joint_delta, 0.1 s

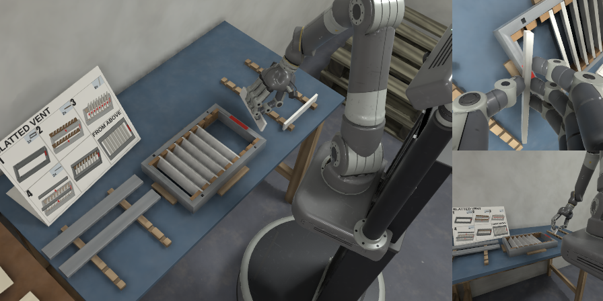R joints 54 17 8 131 23 56 -134, 404 -161 126, 26 44 -86, 65 58 49, 3, tips 0 -14 175, 30 11 178, 0 12 177, -30 12 178. Torso joints 730. Camera 76 880 1392, 22 -54 -81, -89 -46 6

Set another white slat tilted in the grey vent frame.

R512537536474486554388497t500528485i500485494m500486494r500485494
